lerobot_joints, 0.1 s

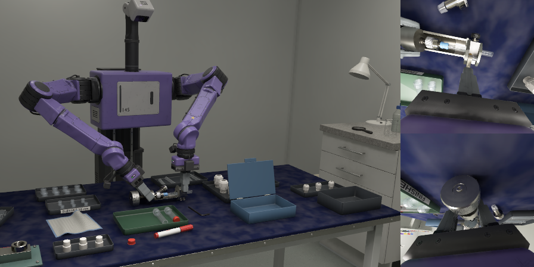R joints 97 50 49 112 -79 -21 -32, 460 -105 31, 20 58 -79, -98 12 -15, 46. L joints 107 4 46 79 -43 -63 69, 522 18 63, 1 0 -100, 12 99 0, 0. Torso joints 733. Base. Camera 1860 -752 581, -83 52 -20, 52 85 4
{"right_j1.pos": 96.6, "right_j2.pos": 50.2, "right_j3.pos": 48.5, "right_j4.pos": 111.7, "right_j5.pos": -78.6, "right_j6.pos": -20.6, "right_j7.pos": -31.7, "right_grip.pos": 49, "left_j1.pos": 106.8, "left_j2.pos": 3.8, "left_j3.pos": 46.1, "left_j4.pos": 79.0, "left_j5.pos": -42.9, "left_j6.pos": -63.4, "left_j7.pos": 68.9, "left_grip.pos": 0, "t1.pos": 733.2, "forward.pos": 0.0, "left.pos": 0.0, "turn_left.pos": 0.0}

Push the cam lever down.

{"right_j1.pos": 96.8, "right_j2.pos": 50.1, "right_j3.pos": 48.3, "right_j4.pos": 111.8, "right_j5.pos": -79.8, "right_j6.pos": -20.3, "right_j7.pos": -31.9, "right_grip.pos": 70, "left_j1.pos": 108.5, "left_j2.pos": 4.6, "left_j3.pos": 46.6, "left_j4.pos": 80.3, "left_j5.pos": -41.9, "left_j6.pos": -64.4, "left_j7.pos": 69.1, "left_grip.pos": 0, "t1.pos": 732.8, "forward.pos": 0.0, "left.pos": 0.0, "turn_left.pos": 0.0}
